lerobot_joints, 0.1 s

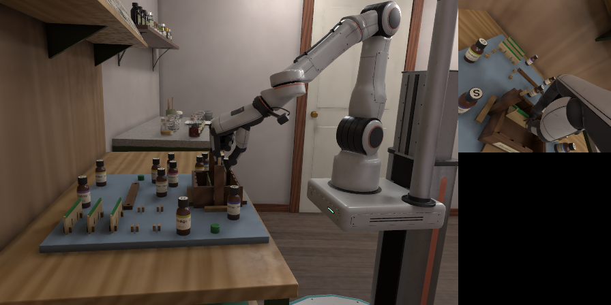R joints -24 -12 137 -73 43 60, 513 69 128, 9 -28 -95, 99 -9 13, 0, tips 22 56 177, 25 75 179, 9 64 89, -15 61 79, -31 59 73. Torso joints 484. Base. Camera 626 1004 365, -13 -97 -21, -99 13 2
{"j1.pos": -24.4, "j2.pos": -12.2, "j3.pos": 136.9, "j4.pos": -73.3, "j5.pos": 43.2, "j6.pos": 59.9, "grip.pos": 0, "thumb_x.pos": 21.8, "thumb_y.pos": 55.6, "thumb_z.pos": 176.6, "index_x.pos": 24.5, "index_y.pos": 74.8, "index_z.pos": 178.7, "middle_x.pos": 9.4, "middle_y.pos": 64.0, "middle_z.pos": 89.4, "ring_x.pos": -14.7, "ring_y.pos": 60.5, "ring_z.pos": 79.5, "little_x.pos": -30.9, "little_y.pos": 59.3, "little_z.pos": 72.5, "t1.pos": 483.9, "forward.pos": 0.0, "left.pos": 0.0, "turn_left.pos": 0.0}

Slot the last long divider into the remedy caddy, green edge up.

{"j1.pos": -24.8, "j2.pos": -11.8, "j3.pos": 137.5, "j4.pos": -75.1, "j5.pos": 42.9, "j6.pos": 62.3, "grip.pos": 0, "thumb_x.pos": 23.7, "thumb_y.pos": 71.5, "thumb_z.pos": 171.4, "index_x.pos": 26.6, "index_y.pos": 58.0, "index_z.pos": 172.4, "middle_x.pos": 9.4, "middle_y.pos": 64.1, "middle_z.pos": 89.5, "ring_x.pos": -14.2, "ring_y.pos": 60.4, "ring_z.pos": 79.5, "little_x.pos": -30.2, "little_y.pos": 59.2, "little_z.pos": 72.6, "t1.pos": 484.0, "forward.pos": -0.1, "left.pos": 0.1, "turn_left.pos": 0.0}
